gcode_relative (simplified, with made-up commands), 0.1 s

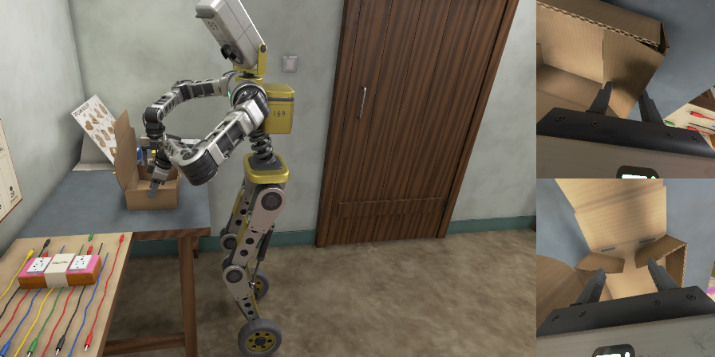R 410 -89 87, 3 1 -100, -100 -1 -3, 73. L 398 137 74, 39 -16 -91, -1 98 -17, 45. Base. Camera 193 1317 657, -17 -89 -41, -99 16 5

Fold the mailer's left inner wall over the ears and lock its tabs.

T1 G91 G1 X0.0 Y0.0 Z0.0 A0.0 B0.0 C0.0 S74.7
T2 G91 G1 X0.0 Y0.3 Z-8.5 A2.7 B0.2 C-0.1 S41.2
